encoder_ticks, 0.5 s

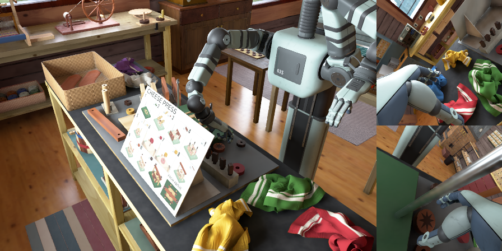R joints 110 -4 14 70 -33 -62 -105, 466 -29 878, 0 0 -100, -79 61 0, 70, tips 13 -2 105, 20 80 106, 5 81 105, -9 34 56. L joints 160 -16 -77 128 -67 -22 -23, 358 369 1155, 0 0 -100, -100 0 0, 81, tips 13 10 103, 18 -89 104, 3 -89 105, -11 -90 102. Torso joints 736. Base. Camera 1167 745 1633, -48 -68 -55, -82 58 0
3296,2003,2204,2843,1668,1347,855,70,13,-2,105,20,80,106,5,81,105,-9,34,56,3869,1866,1175,3506,1284,1792,1787,81,13,10,103,18,-89,104,3,-89,105,-11,-90,102,736,0,0,2048

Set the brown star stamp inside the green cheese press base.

3252,1993,2198,2805,1671,1349,845,62,13,2,105,20,77,106,5,74,105,-9,34,55,3869,1866,1175,3506,1284,1792,1787,81,13,10,103,18,-89,104,3,-89,105,-11,-90,102,736,0,0,2048
